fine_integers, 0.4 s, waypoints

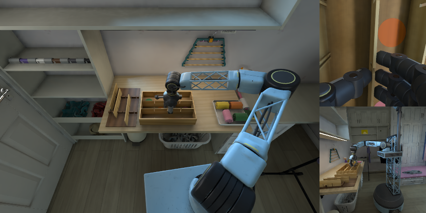R 627 34 75, 10 0 -99, 98 -15 10, 2, tips 0 -13 175, 30 12 178, 0 12 178, -30 12 178. Base. Camera 15 192 885, 62 -9 -78, -14 -99 0
62676,3395,7519,23268,20104,1236,175,0,-1323,17506,3034,1172,17828,0,1183,17788,-3034,1192,17786,0,0,0

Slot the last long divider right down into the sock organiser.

62676,3383,7547,23272,20104,1243,1381,0,-2095,17482,3034,1790,17804,0,1702,17764,-3034,1711,17762,-2,0,1
